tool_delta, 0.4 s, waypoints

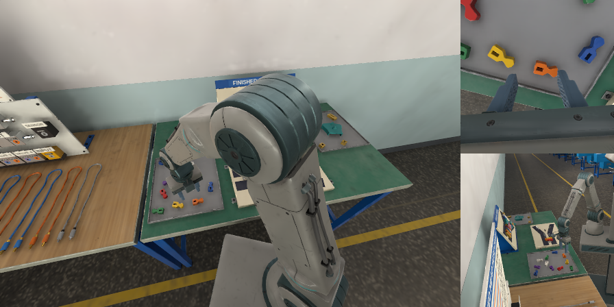R -156 586 314, 0 100 0, 83 0 56, 53. Base. Head 12 49. Camera 669, 0 75 66, 100 0 0

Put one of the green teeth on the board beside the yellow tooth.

R530370522501500559500 B500500500
